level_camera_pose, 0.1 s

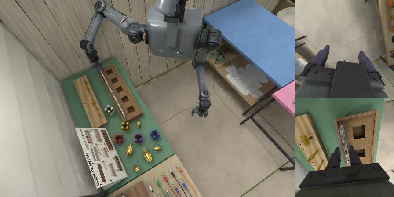R -494 1158 906, 0 100 0, 87 0 49, 30. L 357 1354 533, 0 100 0, -98 0 19, 94. Base. Camera 2117, -5 89 46, 100 6 0
R377790476500600500587500549030 L589839383500600500402500519094 B500500500

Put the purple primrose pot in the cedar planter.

R377789477 L589838383
